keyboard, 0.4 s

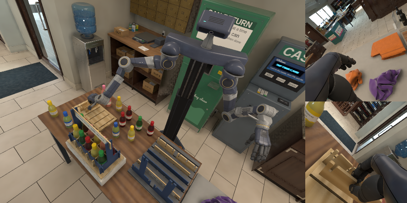R -361 921 887, -12 95 29, -80 -27 53, 1, tips 15 38 124, 24 54 125, 6 53 125, -10 43 56, -22 42 51. L 649 665 412, -7 97 -23, 29 24 93, 96, tips 15 12 123, 21 -106 124, 4 -106 125, -13 -107 122, -28 -104 102. Base. Camera 1013, 11 67 73, 99 -15 0

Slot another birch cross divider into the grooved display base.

R> d1 f14 s4 q1 x1
